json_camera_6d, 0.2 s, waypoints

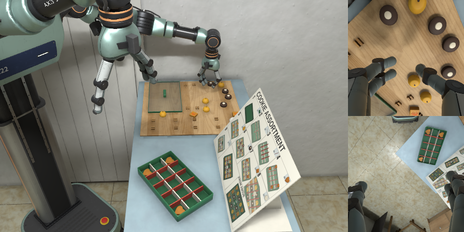R -102 -54 644, 0 78 63, 64 -48 59, 126, tips 0 -75 146, 12 74 147, -12 74 147. L 172 -158 1500, 0 78 63, 80 38 -47, 31, tips 0 25 145, 12 -24 146, -12 -23 146. Base. Camera 1741, 0 -78 -63
{"right": {"position": [-0.102, -0.054, 0.644], "rotation": [-0.765, -0.403, 0.503, 0.644, -0.481, 0.595], "gripper": 0.126, "thumb": [0.000, -0.075, 0.146], "index": [0.012, 0.074, 0.147], "middle": [-0.012, 0.074, 0.147]}, "left": {"position": [0.172, -0.158, 1.500], "rotation": [0.602, -0.502, 0.621, 0.798, 0.377, -0.470], "gripper": 0.031, "thumb": [0.000, 0.025, 0.145], "index": [0.012, -0.024, 0.146], "middle": [-0.012, -0.023, 0.146]}, "base": [0.000, 0.000, 0.000]}

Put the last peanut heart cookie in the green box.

{"right": {"position": [-0.103, -0.055, 0.645], "rotation": [-0.765, -0.404, 0.502, 0.644, -0.481, 0.594], "gripper": 0.126, "thumb": [0.000, -0.075, 0.146], "index": [0.012, 0.074, 0.147], "middle": [-0.012, 0.074, 0.147]}, "left": {"position": [0.171, -0.158, 1.501], "rotation": [0.602, -0.501, 0.621, 0.798, 0.377, -0.470], "gripper": 0.031, "thumb": [0.000, 0.025, 0.145], "index": [0.012, -0.023, 0.147], "middle": [-0.012, -0.024, 0.146]}, "base": [0.004, 0.001, -0.018]}
